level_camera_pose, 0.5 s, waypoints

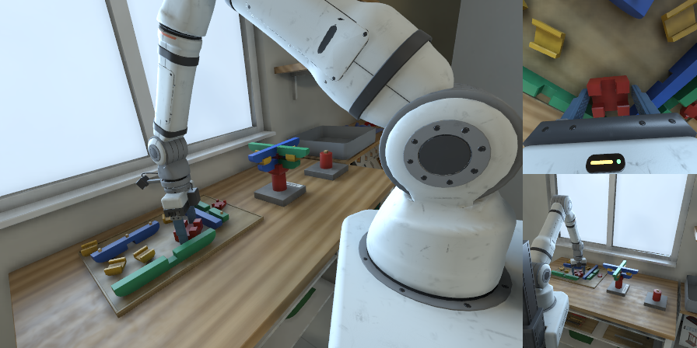R -230 341 553, 0 100 0, 2 0 100, 72. Base. Camera 371, -4 35 94, 99 11 0
R442585388500600500502500600072 B500500500

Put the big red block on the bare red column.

R442586388499600500502500600032
